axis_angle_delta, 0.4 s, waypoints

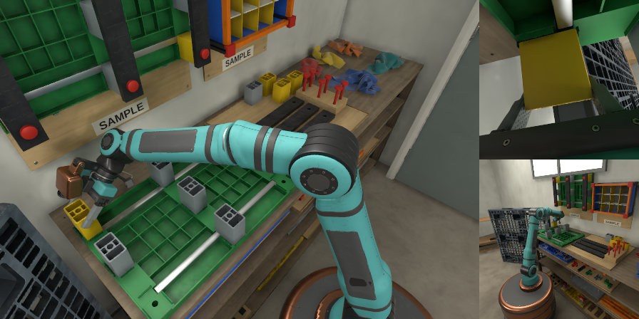R 740 515 101, -8 78 -62, -99 -11 0, 76. Camera 88 510 788, 53 -48 -70, -67 -74 1

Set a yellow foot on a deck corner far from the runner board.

position: 0.0 0.0 -0.7; gripper: 6.9
